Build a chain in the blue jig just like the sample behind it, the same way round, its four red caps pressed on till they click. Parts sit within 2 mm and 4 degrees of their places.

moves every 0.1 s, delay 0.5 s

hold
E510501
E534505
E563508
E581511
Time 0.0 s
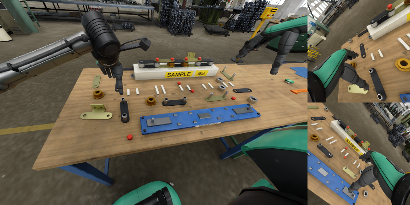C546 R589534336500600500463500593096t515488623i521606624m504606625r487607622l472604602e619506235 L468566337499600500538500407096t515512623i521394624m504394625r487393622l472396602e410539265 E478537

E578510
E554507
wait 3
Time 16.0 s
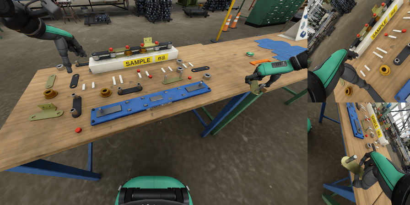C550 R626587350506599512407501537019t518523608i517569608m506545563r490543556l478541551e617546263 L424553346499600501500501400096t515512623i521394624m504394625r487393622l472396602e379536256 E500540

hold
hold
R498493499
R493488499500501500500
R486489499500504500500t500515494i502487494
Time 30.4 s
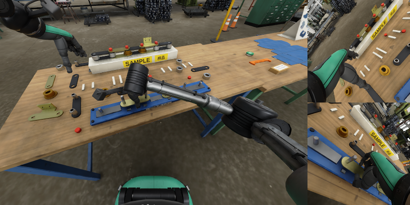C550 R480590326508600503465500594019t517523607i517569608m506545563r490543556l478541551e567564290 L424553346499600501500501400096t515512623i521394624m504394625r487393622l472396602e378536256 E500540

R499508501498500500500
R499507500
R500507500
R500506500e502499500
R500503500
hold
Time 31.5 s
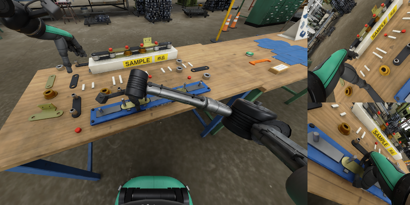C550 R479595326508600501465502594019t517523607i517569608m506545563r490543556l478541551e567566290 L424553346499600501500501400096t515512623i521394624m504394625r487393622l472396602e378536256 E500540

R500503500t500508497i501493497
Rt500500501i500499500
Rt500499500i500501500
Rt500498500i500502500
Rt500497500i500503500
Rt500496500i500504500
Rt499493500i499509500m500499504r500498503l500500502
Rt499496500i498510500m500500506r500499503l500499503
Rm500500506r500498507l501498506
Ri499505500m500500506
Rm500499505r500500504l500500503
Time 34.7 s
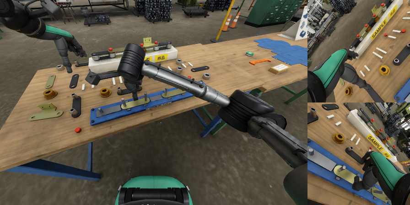C550 R476582332507600501465502594029t516516607i516577608m506544574r490540566l478539560e562560293 L424553346499600501500501400096t515512623i521394624m504394625r487393622l472396602e378536256 E500540

R497514508
R500510502
hold
hold
R500499500
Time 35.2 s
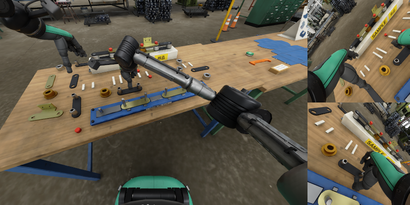C550 R469584349502600500467501594029t516516607i516577608m506544574r490540566l478539560e552557294 L424553346499600501500501400096t515512623i521394624m504394625r487393622l472396602e378536256 E500540

hold
hold
hold
R500507500
R500515500500500501500e502504499
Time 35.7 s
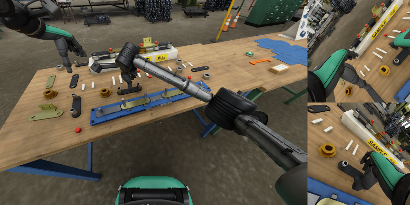C550 R468588351501600500467500594029t516516607i516577608m506544574r490540566l478539560e551559294 L424553346499600501500501400096t515512623i521394624m504394625r487393622l472396602e378536256 E500540

R500521500
R500521500
R499519500
R500515500
R500509499
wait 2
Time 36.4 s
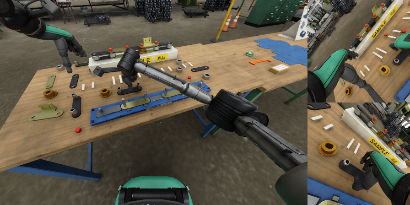C550 R468593352501600500467500594029t516516607i516577608m506544574r490540566l478539560e552560293 L424553346499600501500501400096t515512623i521394624m504394625r487393622l472396602e378536256 E500540

Rt500502500i500497500
Rt501505500i501495500
Ri501495500
Rt501504500i501495500
Rt500503500i500495500
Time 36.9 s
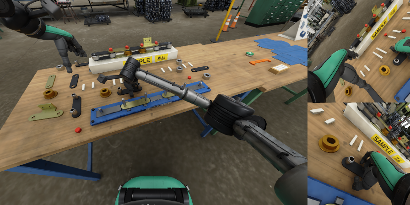C550 R467600352501600501467500594029t516517607i516577608m506544574r490540566l479539559e552563292 L424553346499600501500501400096t515512623i521394624m504394625r487393622l472396602e378536256 E500540

Ri500495500
Ri500500499
Rt500499499i500497499
Rt500501498i501496498m500500498r500500498l500500499
Rt501502499i501494499m500500497l500500498
Rt501503499m500500497r500500497
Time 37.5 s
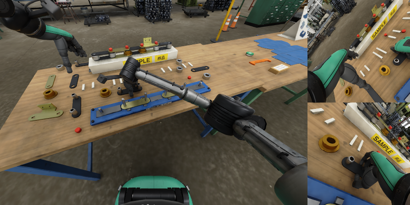C550 R467599352501600501466500594020t517522607i517571608m506544574r490540566l479539559e552563292 L424553346499600501500501400096t515512623i521394624m504394625r487393622l472396602e378536256 E500540

Rm500500497l500500498
R500501500t500504499i501494498r499501498l500500498
Rt500504499i501493498m500500498r499501498
hold
R500500500t500506498i501492497m500500498r500501498l501501498
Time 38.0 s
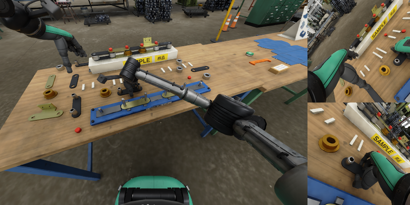C550 R467600352501600501467500594019t517522606i517569607m506544572r490540564l479540558e552563292 L424553346499600501500501400096t515512623i521394624m504394625r487393622l472396602e378536256 E500540

R500496500
R500491500t500507498i501491497m500500498r500501498
R500485500t501509497i502489496m500500497r500501498l500501498
R500480499i502488496r500501497
R499475497t501511496i502488495m500500497l500501498
R498471495t500512495i502487494m500501498
R496472488
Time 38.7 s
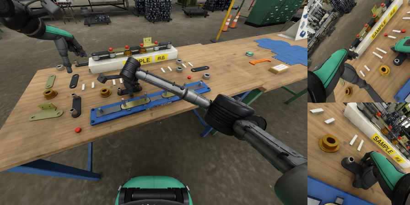C550 R468599351501600500467500594019t517523607i517569608m506544568r490542560l479540555e552563292 L424553346499600501500501400096t515512623i521394624m504394625r487393622l472396602e378536256 E500540

R494477481t500513495i502486494r500500499e498491503
R491481472t500514494i502486493l500500499e498494502
R488484465e495497501
R486486460500499499500
R486486459
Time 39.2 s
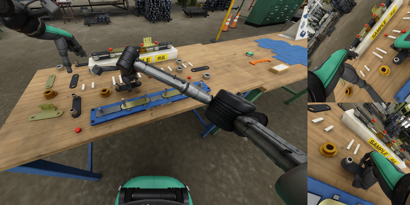C550 R467589351500600501467500594019t517522608i517568609m506544564r490543557l478542552e552559293 L424553346499600501500501400096t515512623i521394624m504394625r487393622l472396602e378536256 E500540

R487487461499499500500
R489489466499499500500
R490493472e493492502
R492498478e497488504
R495504486e500493502
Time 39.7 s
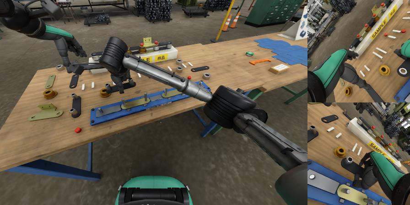C550 R462579336501600501466499594019t517523608i517568609m506545564r490542556l478542551e550557294 L424553346499600501500501400096t515512623i521394624m504394625r487393622l472396602e378536256 E500540

R498508492
hold
R500502499
hold
hold
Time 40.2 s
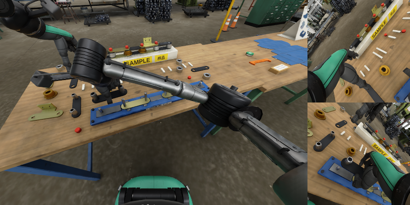C550 R456575319501600501465499594019t517523608i517568609m506545564r490542556l478542551e546555295 L424553346499600501500501400096t515512623i521394624m504394625r487393622l472396602e378536256 E500540

hold
R500500500500499501500
R500501500499499502500
R500502500499499503500
R500502500499499503500
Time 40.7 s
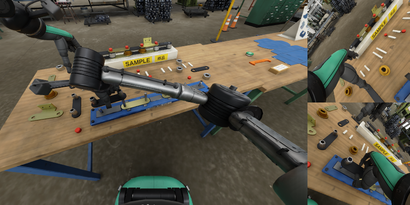C550 R456578317501600501465500594019t517523608i517568609m506545564r490542556l478542551e546555294 L424553346499600501500501400096t515512623i521394624m504394625r487393622l472396602e378536256 E500540

R500503501499499503500
R499503501499499503500
R500504500499500502500
R500506500
R500508500
R500510500
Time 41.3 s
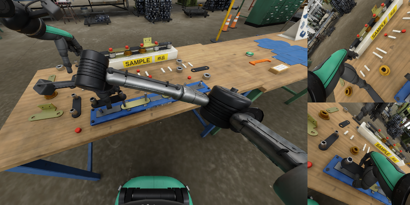C550 R455579317497600499464500593019t517523608i517568609m506545564r490542556l478542551e547557294 L424553346499600501500501400096t515512623i521394624m504394625r487393622l472396602e378536256 E500540

R500512500
R500515500
R500515500
R500515499501500499500
R500513499501500498500
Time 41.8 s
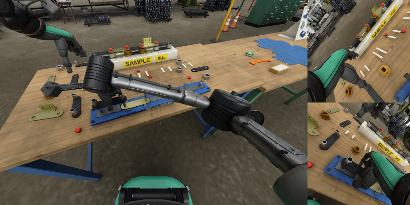C550 R455583318495600498463500593019t517523608i517568609m506545564r490542556l478542551e549560293 L424553346499600501500501400096t515512623i521394624m504394625r487393622l472396602e378536256 E500540

R500511499501500498500
R500506500
hold
R500503500
Rt499513494i503485493m500500499r500501499
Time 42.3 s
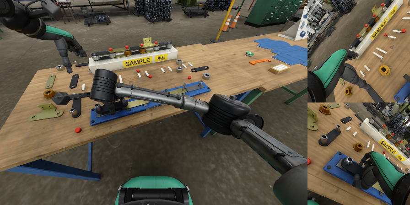C550 R455591318495600498463500593019t517523608i517568609m506545564r490542556l478542551e550563292 L424553346499600501500501400096t515512623i521394624m504394625r487393622l472396602e378536256 E500540

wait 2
R500503500t499507498i501492497
R500503500499500501500t500501500i499500500m500500501r500499500
Rt500499500i500501500
Rt500498500i500502500
Rt500497500i500503500
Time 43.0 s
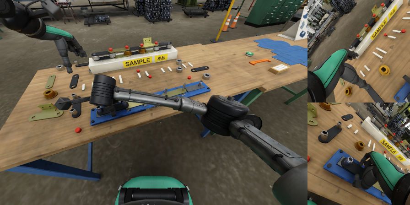C550 R455593318498600500463500593019t517522608i517568609m506545563r490543556l478542551e549563292 L424553346499600501500501400096t515512623i521394624m504394625r487393622l472396602e378536256 E500540

Rt500496500i500504500
Rt499494500i499508499m500499504r500498503l501499504
Rt499497499m500499507r500498506l500498504
Rm500499507l500498508
Rm500500506
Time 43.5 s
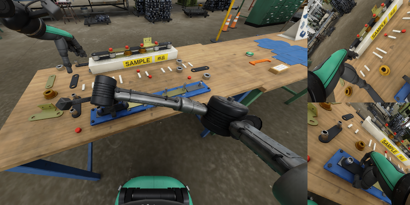C550 R455594318498600499463500593021t517521608i517569609m506545564r490542556l478542551e549564291 L424553346499600501500501400096t515512623i521394624m504394625r487393622l472396602e378536256 E500540

Rm500500504r500500502l500500506
Rr500500502l500499505
Rl500499501
Rr500500502
Rr500500502
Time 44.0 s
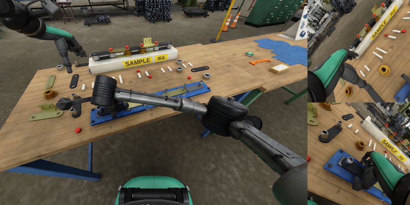C550 R455594318497600499463500593030t516516607i516578608m506543571r490540562l479540557e549564291 L424553346499600501500501400096t515512623i521394624m504394625r487393622l472396602e378536256 E500540

R501497499
R501491499l501500499
R500484500
R500478500l500501499e497488505
R500476499
R500475499
R500479499
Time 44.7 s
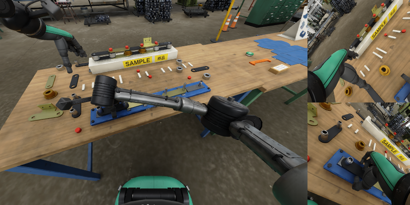C550 R455593318497600499463500593030t516516607i516578608m506544574r491540565l479539560e549564291 L424553346499600501500501400096t515512623i521394624m504394625r487393622l472396602e378536256 E500540

R500483500
R500489500
Rl500499500
hold
hold
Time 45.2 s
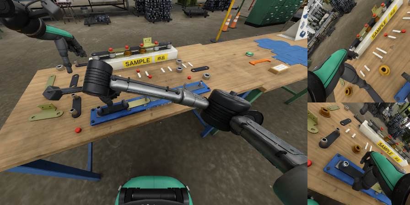C550 R455582318497600499463500593030t516516607i516578608m506544574r491540566l479540559e548558294 L424553346499600501500501400096t515512623i521394624m504394625r487393622l472396602e378536256 E500540

B502503500
B506512500
B513526500
B519538501
B523547501
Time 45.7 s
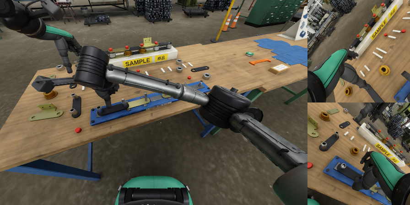C550 R455578318497600499463500593030t516516607i516578608m506544574r491540566l479539559e547557294 L424553346499600501500501400096t515512623i521394624m504394625r487393622l472396602e378536256 E500540

B526552501
B527553501
B525549501
B521543500
B517533500
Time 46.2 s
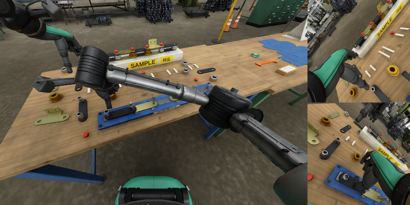C550 R455578318497600499463500593030t516516607i516578608m506544574r491540566l478539559e549557293 L424553346499600501500501400096t515512623i521394624m504394625r487393622l472396602e380536255 E500540

B510520501
hold
hold
hold
hold
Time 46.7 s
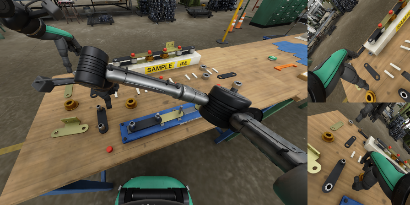C550 R455578317498600498463501593030t516516607i516578608m506544574r491540566l478539559e549557293 L424554346499600501500501400096t515512623i521394624m504394625r487393622l472396602e381536254 E500540

R498501501
hold
hold
hold
R500500499500497500500 L499492499
